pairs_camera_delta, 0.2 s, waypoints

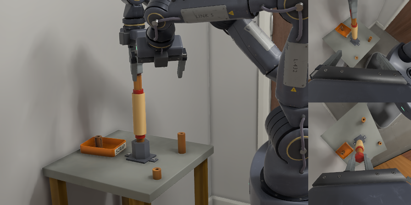R -53 -103 1394, 4 96 26, 49 21 -85, 24. L 8 -75 1220, -4 60 80, 99 -8 11, 110. Base. Camera 563, -5 -96 -27

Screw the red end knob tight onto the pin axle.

R: position x=+1 y=+3 z=+0 rotation rx=+1.3 ry=+27.9 rz=+7.2 grip=-24 | L: position x=+0 y=+0 z=+0 | base forward=+0 left=+0 turn_left=+0.0
